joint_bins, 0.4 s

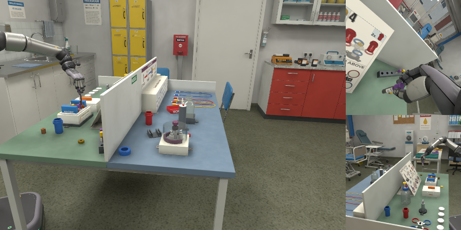R joints 139 44 37 101 -97 -79 105, 533 -274 236, 0 0 -100, 51 -86 0, 8, tips 13 26 104, 20 48 105, 5 47 106, -9 36 47. Torso joints 819. Base. Camera 471 -1561 560, 39 85 -34, 91 -40 3

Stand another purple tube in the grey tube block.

122 92 145 140 155 108 185 0 128 128 128 128 128 128 128 128 128 128 128 128 128 128 128 128
